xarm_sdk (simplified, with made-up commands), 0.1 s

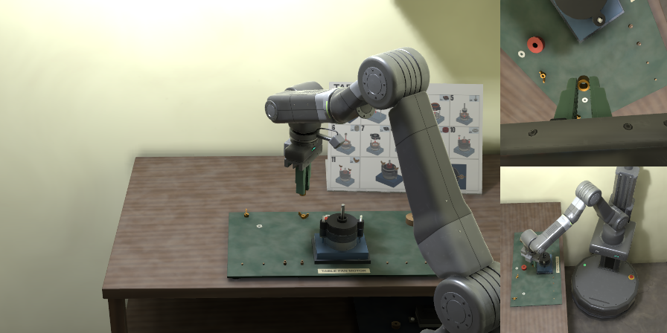R 505 -369 1014, 0 0 -100, 15 99 0, 14. Camera 20 1298 1965, 31 -83 -46, -94 -35 0
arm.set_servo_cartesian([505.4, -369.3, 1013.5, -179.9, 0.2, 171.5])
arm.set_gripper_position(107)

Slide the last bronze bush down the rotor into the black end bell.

arm.set_servo_cartesian([459.9, -360.7, 1032.9, -180.0, -0.2, 170.7])
arm.set_gripper_position(0)
